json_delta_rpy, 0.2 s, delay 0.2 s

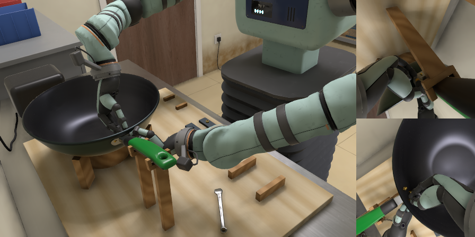R 580 -17 1017, 3 89 -46, 24 -46 -86, 0, tips 9 38 102, 18 44 104, 3 48 104. L 580 -3 1005, 47 -76 44, -7 46 88, 6, tips 15 -26 91, 15 -53 92, 6 -37 62. Base. Camera 832 484 1397, -52 -65 -56, -75 66 -7

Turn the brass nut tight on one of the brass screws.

{"left": {"grip": 0.08}}
